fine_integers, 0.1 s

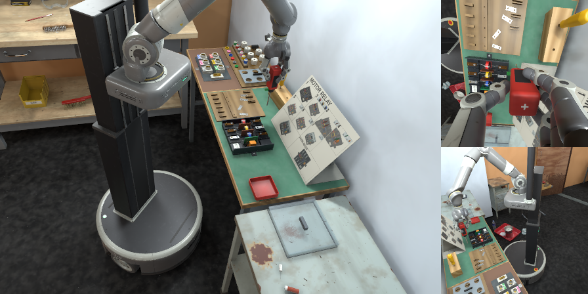R 411 441 272, 3 2 -100, 70 71 4, 35, tips 0 -18 179, 30 24 181, 0 40 183, -30 15 178. Base. Camera 702 -803 1081, -26 65 -72, 89 45 9
41099,44137,27220,11783,28916,529,3546,0,-1846,17903,3034,2369,18101,0,4030,18272,-3034,1522,17804,0,0,0

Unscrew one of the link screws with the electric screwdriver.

38923,38706,26404,11784,28915,526,2043,0,426,16962,2934,1823,17958,0,1138,17626,-3034,1482,17793,-6,0,4
